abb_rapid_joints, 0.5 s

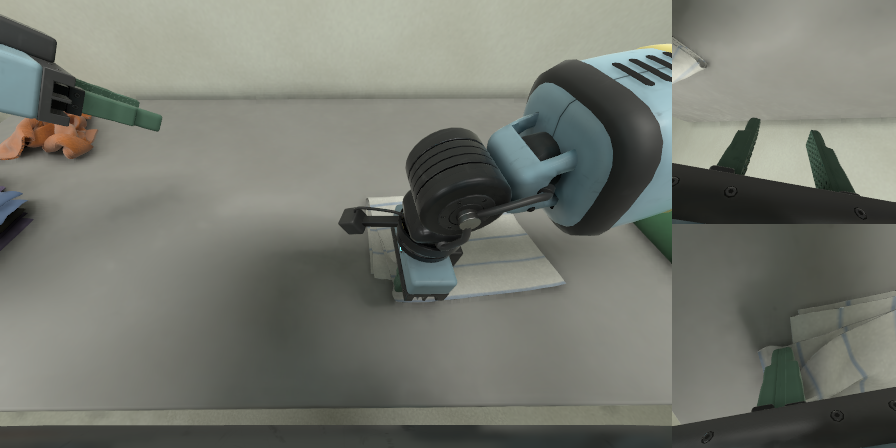R joints 148 30 -112 126 -80 70 0, 396 -101 14, 2 0 -100, 100 1 2, 0. L joints 145 72 -87 120 97 -58 13, 537 252 210, 58 -47 -67, 63 78 0, 51. Torso joints 278. Base. Head 0 52. Camera 228 0 372, 62 0 -78, 0 -100 0
T_ROB_R: MoveAbsJ [148.1,29.7,-112.4,126.4,-80.5,70.1,0.5], vmax, fine, tool0;
T_ROB_R: g_MoveTo 0.0;
T_ROB_L: MoveAbsJ [144.9,71.8,-87.2,120.1,96.6,-58.4,13.4], vmax, fine, tool0;
T_ROB_L: g_MoveTo 50.5;
Set_torso [277.8];
Set_base [0.0,0.0,0.0];
Set_head [0.0,51.5];

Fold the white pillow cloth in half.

T_ROB_R: MoveAbsJ [149.3,30.4,-110.6,126.0,-77.3,71.9,-1.3], vmax, fine, tool0;
T_ROB_R: g_MoveTo 15.0;
Set_base [0.0,-0.2,0.0];
